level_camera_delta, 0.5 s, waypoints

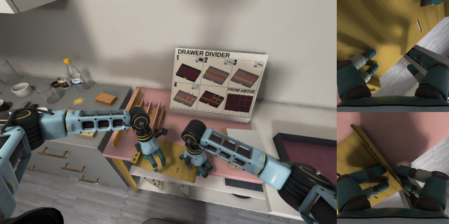R 115 620 227, 14 97 -18, 68 -22 -70, 17, tips 19 -18 107, 19 15 107, -19 26 110, -19 -16 107. L -58 593 248, 21 93 -30, 52 -36 -77, 65, tips 19 40 125, 19 -41 125, -19 -41 125, -19 41 125. Base. Head 10 49. Camera 619, 0 75 66, 100 0 0

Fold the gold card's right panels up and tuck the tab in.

R486499504508463506510t500496501i500507503m500495499r500494503 L499510500497500498513i500487501m500485501r500500500 B500500500
